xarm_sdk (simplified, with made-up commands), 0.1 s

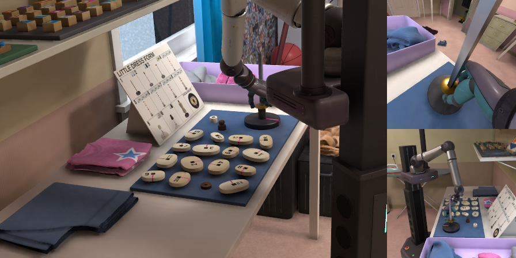R 578 -53 85, 38 -14 -91, -35 -94 0, 33, tips 15 13 125, 15 77 125, 6 45 62, -10 43 56, -22 42 51. Base. Camera -1131 863 783, 87 -33 -37, -38 -92 -7
arm.set_servo_cartesian([577.7, -52.8, 85.3, -179.9, -23.9, -20.7])
arm.set_gripper_position(294)
arm.move_thumb(15.0, 12.7, 124.5)
arm.move_index(15.0, 76.8, 125.5)
arm.move_middle(6.4, 45.1, 62.3)
arm.move_ring(-10.3, 43.2, 55.9)
arm.move_little(-22.0, 41.6, 51.0)
base.move(0.0, 0.0, 0.0)

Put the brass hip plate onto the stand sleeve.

arm.set_servo_cartesian([576.0, -52.3, 108.9, -180.0, -23.9, -17.8])
arm.set_gripper_position(364)
arm.move_thumb(14.5, 5.8, 124.5)
arm.move_index(15.0, 84.9, 125.5)
arm.move_middle(6.4, 44.3, 63.1)
arm.move_ring(-10.3, 42.8, 56.8)
arm.move_little(-21.3, 40.8, 51.7)
